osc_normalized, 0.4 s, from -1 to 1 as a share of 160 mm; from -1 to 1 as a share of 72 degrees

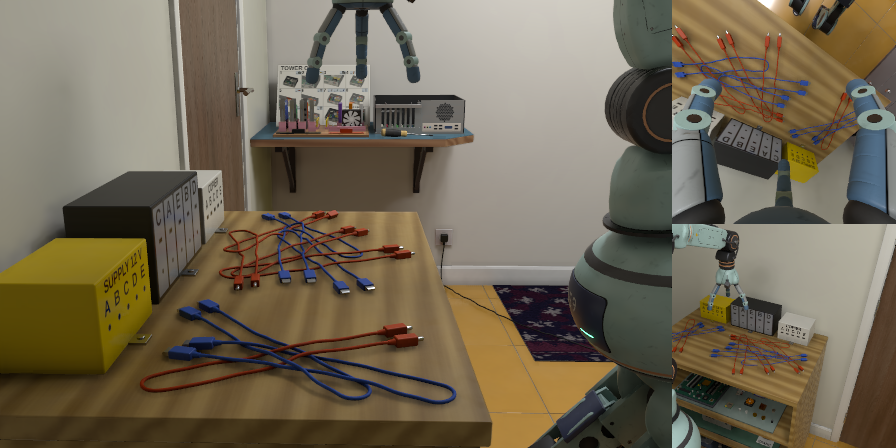R 387 -32 1125, 0 0 -100, 0 100 0, 142, tips 0 -82 147, 71 41 147, -71 41 147. Base. Camera 405 944 1160, 2 -96 -26, -100 -2 -1

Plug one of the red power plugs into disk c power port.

[0.005, 0.000, -0.208, 0.000, 0.000, 0.000, -1.00, 0.000, 0.000, 0.000, 0.000, 0.000, 0.000, 0.000, 0.000, 0.000, 0.000, 0.000, 0.000]
